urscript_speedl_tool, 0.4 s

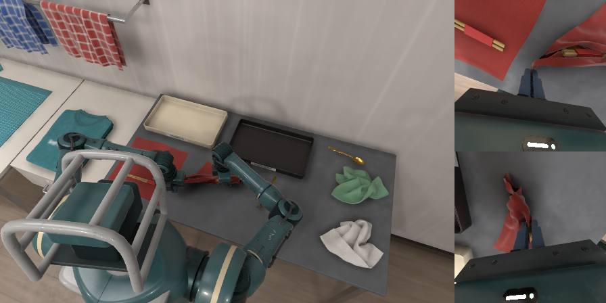R -39 1080 577, 0 100 0, 8 0 -100, 8. L -240 1076 541, 1 100 1, 100 -1 -8, 2. Base. Camera 1122, -2 83 56, 100 3 0

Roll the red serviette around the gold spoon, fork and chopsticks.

speedl(in_tool([0.010, 0.001, 0.000, 0.00, 0.00, 0.00]), a=5) # right
rq_move(255) # right
speedl(in_tool([0.000, 0.000, 0.000, 0.00, 0.00, 0.00]), a=5) # left
rq_move(255) # left
set_base([0.000, 0.000, 0.000])
